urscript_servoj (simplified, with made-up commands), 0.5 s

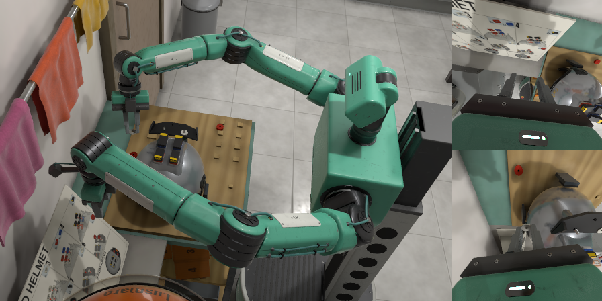R joints 103 14 -96 55 -58 86 -67, 727 -25 231, -11 36 -93, -95 -31 0, 20. L joints 126 33 -124 66 -58 92 26, 705 317 312, 0 0 -100, 4 -100 0, 45. Torso joints 506. Base. Camera 388 966 1350, 3 -66 -75, -98 -15 10
right: servoj([1.7941, 0.2451, -1.6677, 0.9612, -1.0175, 1.4974, -1.1651])
right: rq_move(210)
left: servoj([2.2058, 0.5698, -2.1727, 1.1433, -1.0051, 1.6020, 0.4616])
left: rq_move(150)
set_torso([0.506])
set_base([0.000, 0.000, 0.0000])

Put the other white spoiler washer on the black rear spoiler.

right: servoj([1.9137, 0.4020, -1.6594, 1.2853, -0.9600, 1.4855, -0.9848])
right: rq_move(216)
left: servoj([2.2068, 0.5675, -2.1718, 1.1377, -1.0040, 1.6062, 0.4592])
set_torso([0.503])
set_base([0.000, 0.000, -0.0002])
